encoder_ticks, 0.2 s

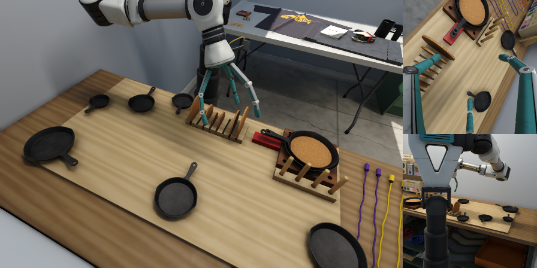R joints 53 44 -66 118 48 -75 94, 615 -89 190, 42 26 -87, 83 -49 26, 162, tips 0 -88 199, 75 43 199, -76 44 199. Torso joints 485. Base. Camera 1053 -300 596, -66 18 -73, 20 98 6
2648,2544,1299,3390,2594,1199,3121,162,0,-88,199,75,43,199,-76,44,199,485,0,0,2048

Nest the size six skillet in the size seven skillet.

2626,2620,1325,3408,2625,1184,3135,173,0,-93,200,80,47,199,-80,46,200,485,0,0,2048
